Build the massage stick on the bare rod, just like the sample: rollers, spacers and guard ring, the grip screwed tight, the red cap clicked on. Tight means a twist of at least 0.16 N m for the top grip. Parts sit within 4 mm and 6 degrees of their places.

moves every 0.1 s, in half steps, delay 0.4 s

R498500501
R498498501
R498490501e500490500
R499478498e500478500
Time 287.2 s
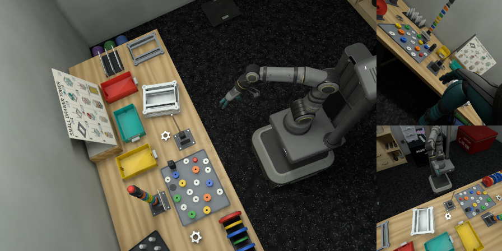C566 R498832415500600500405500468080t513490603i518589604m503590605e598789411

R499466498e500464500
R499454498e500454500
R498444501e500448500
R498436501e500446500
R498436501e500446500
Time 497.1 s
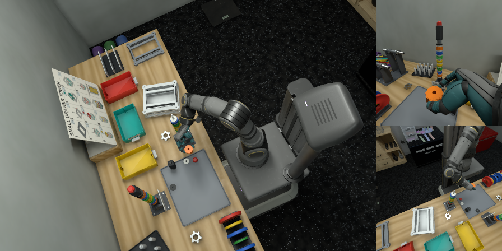C566 R445811355531571437410500456021t513516605i513561606m506538553e498734355

R458422590500536500500
R462432582500538500500
R467446572500536500500
R476466556498532501500
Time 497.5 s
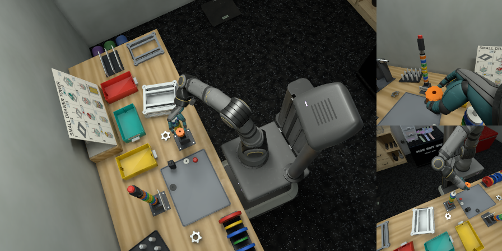C566 R437795371521571432404500471021t513516605i513561606m506538553e499734357

R483488541498524501500
R490514524500516500500t500508499i501491498
R495532513500510500500t500505499i501494499
R497536507m500499501
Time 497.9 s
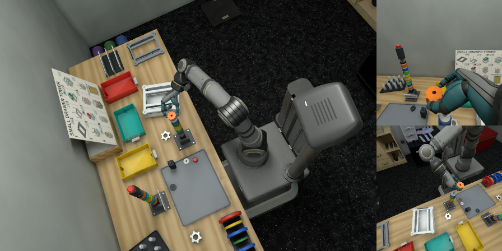C566 R432785383508571430401501490021t513516605i513561606m506538553e497735358

R500530503m500499502
R498518501
hold
hold
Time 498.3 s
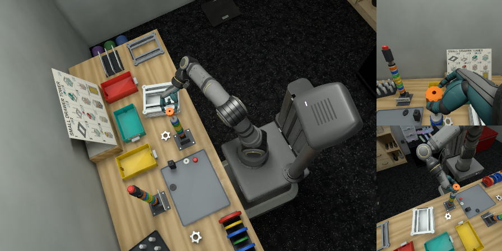C566 R429786389499571429400500502022t513515605i513561605m506538553e496735359

hold
R499500498
hold
R499502498
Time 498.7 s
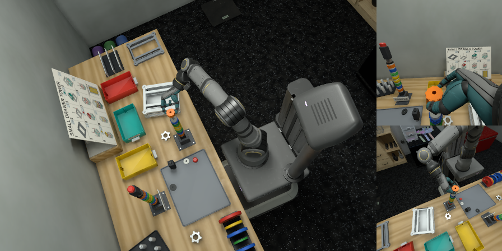C566 R429789389499570429400500502022t513515604i513561605m506537555e494736360

hold
R497506500e492502496
R497510500e489502495
R497516500
R499520498
R499526498
R499534498
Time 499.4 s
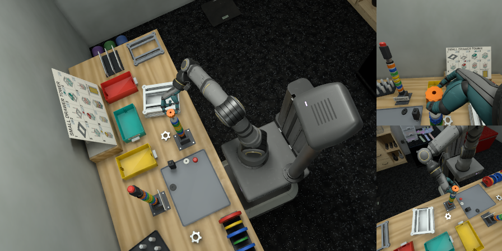C566 R429790389499570429400500502022t513515604i513561605m506537555e494736360

R499542498
R500544500
R500538500
R498528501
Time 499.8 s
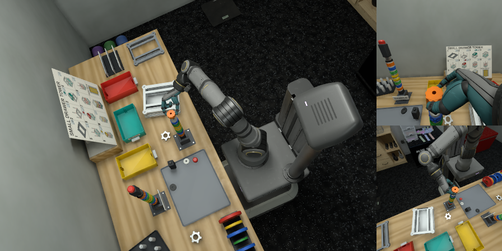C566 R429793389499570429400500502022t513515604i513561605m506537555e492736359

R497518500
hold
hold
R500500500
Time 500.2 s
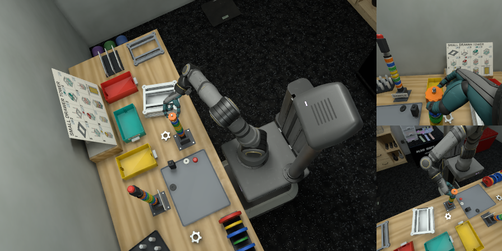C566 R429800389499570429400500502022t513515604i513561605m506537555e489738360

hold
hold
R500498500t500503500i500497500
R498496501t500501500i500499500
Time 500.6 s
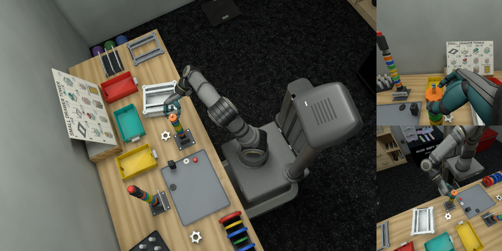C566 R429802389499571429400500502022t513515604i513561605m506537555e488738361

R499494513t500499500i500501500
R499494530t500498500i500502500
R504492548t500498500i500502500
R509492559503498500500t500495500i500506500m500500502
R519498552506496501500t500497500i500505500m500499505
R531508537510492500500m500500505
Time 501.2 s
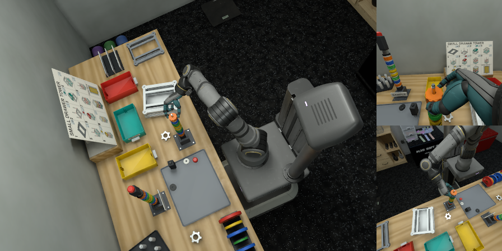C566 R429802389499571429400500502023t513514605i513563606m506537555e488738361

R549526515514488500500m500500505
R565544496520484501500
R577562474524480503500
R581576456528476502500
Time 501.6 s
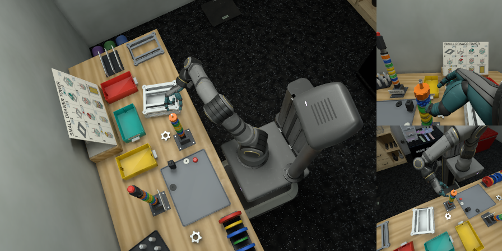C566 R432801399499572431400500501029t513510605i513568606m506536558e485741365

R574588439531474503500
R562596428535472505500e539478468
R541600418536470506500m500500501e534482469
R520600413536470509500
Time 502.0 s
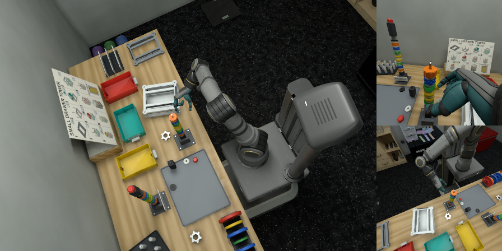C566 R443809398504579439400499492030t513510605i513568606m506537562e487740365

R495598409536470509500
R473596409535472512500
R454594410535476512500
R442590413534480513500
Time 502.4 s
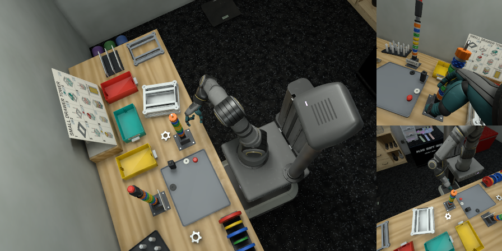C566 R452826386510590458403499476030t513510605i513568606m506537562e494736360

R433586418532484514500
R430584424530486515500
R439584437526490513500
R451582454520494511500
